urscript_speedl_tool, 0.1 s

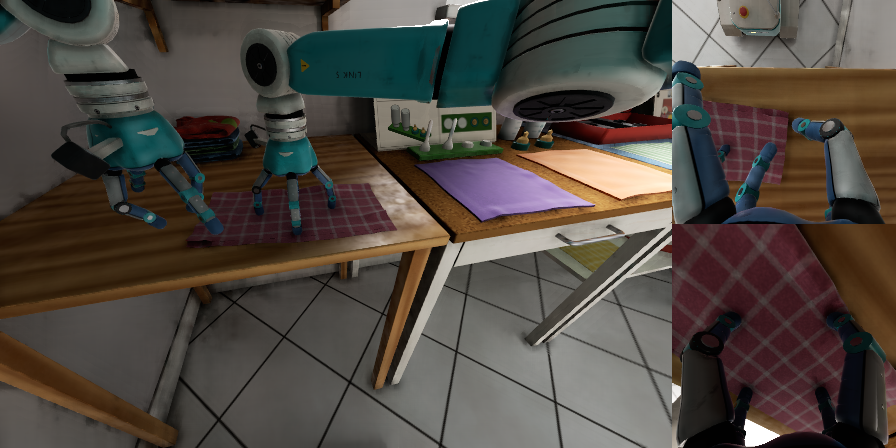R -74 224 350, 0 100 0, 99 0 16, 117, tips 0 -65 123, 65 0 123, 0 65 123, -66 0 123. L -223 174 257, 0 100 0, -53 0 -85, 29, tips 0 21 123, 96 0 108, 0 -21 123, -96 0 109. Base. Head -11 37. Camera 996, 0 60 80, 100 0 0

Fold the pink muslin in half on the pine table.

speedl(in_tool([0.023, 0.011, 0.000, 0.04, 0.00, -0.42]), a=5) # right
rq_move(20) # right
set_thumb([0.000, 0.000, 0.000]) # right
set_index([0.000, 0.000, 0.000]) # right
set_middle([0.000, 0.000, 0.000]) # right
set_ring([0.000, 0.000, 0.000]) # right
speedl(in_tool([0.000, 0.000, 0.000, 0.00, 0.00, 0.00]), a=5) # left
rq_move(196) # left
set_thumb([0.000, 0.000, 0.000]) # left
set_index([0.000, 0.000, 0.000]) # left
set_middle([0.000, 0.000, 0.000]) # left
set_ring([0.000, 0.000, 0.000]) # left
set_base([0.000, 0.000, 0.00])
set_head([0.00, 0.00])
